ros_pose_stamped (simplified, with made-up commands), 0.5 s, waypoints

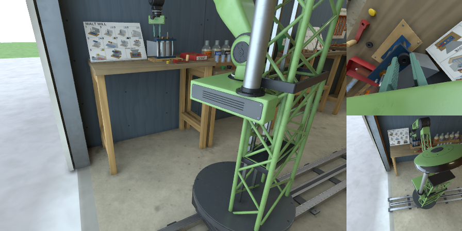R 892 -124 968, 0 0 -100, 69 73 0, 27. Base. Camera -368 773 1018, 70 -59 -40, -64 -77 1
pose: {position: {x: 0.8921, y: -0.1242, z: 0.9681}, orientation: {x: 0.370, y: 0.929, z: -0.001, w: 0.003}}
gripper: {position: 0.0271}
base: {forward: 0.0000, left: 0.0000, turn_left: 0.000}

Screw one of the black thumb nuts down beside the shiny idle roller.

pose: {position: {x: 0.8918, y: -0.1244, z: 0.9663}, orientation: {x: 0.536, y: 0.845, z: 0.002, w: 0.001}}
gripper: {position: 0.0000}
base: {forward: 0.0001, left: 0.0002, turn_left: 0.000}
